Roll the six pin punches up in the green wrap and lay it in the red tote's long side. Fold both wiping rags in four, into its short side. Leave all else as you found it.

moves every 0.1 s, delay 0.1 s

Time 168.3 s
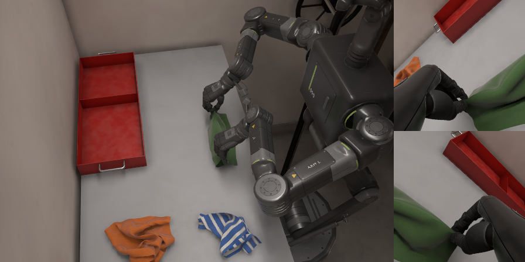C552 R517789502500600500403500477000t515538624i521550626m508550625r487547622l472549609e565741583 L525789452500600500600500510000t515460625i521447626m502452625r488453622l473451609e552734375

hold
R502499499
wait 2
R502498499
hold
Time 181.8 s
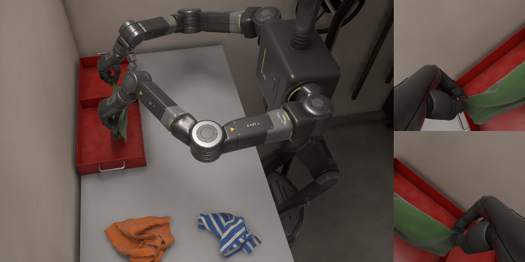C552 R418758512499600500403498477000t515538624i521550626m508550625r487547622l472549609e495733572 L426758463498600500600502510000t515460625i521447627m502452625r488453622l473451609e507715409

R483507496499500505500 L482507495499500505500
R483507496499500505500 L483507496500500505500
R483506496499500505500 L484507495500500505500
R483507496499500505500 L484507495500500505500
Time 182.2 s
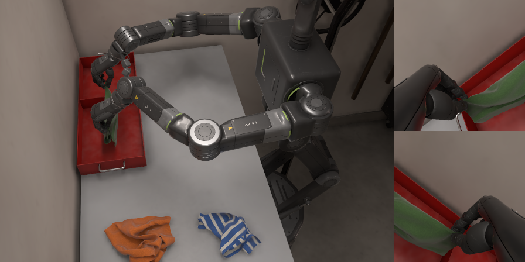C552 R410762511493600498403493477000t515538624i521550626m508550626r487547622l472549609e494734569 L417762462492600499599508510000t515460625i521447627m502452625r488453622l473451609e506718412

R483507496499500506500 L483507495499500506500
R483508497499500506500 L483508496499500505500
R484508497499500505500 L484508496499500505500
R487509497499500504500 L487509497500500504500
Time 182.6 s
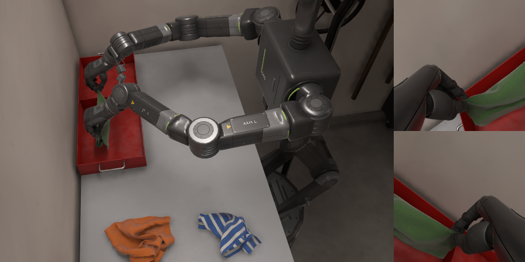C552 R402766509486599497404486477000t515538624i521550626m508550626r487547622l472549609e493736565 L410766460486599498599514509000t515460625i521447627m502452625r488453622l473451609e506721417

R491509497499500503500 L491510496500500504500
R494510498499500503500 L494510497500500503500
R495510498 L496510497500500503500
R496511498499500502500 L497510498
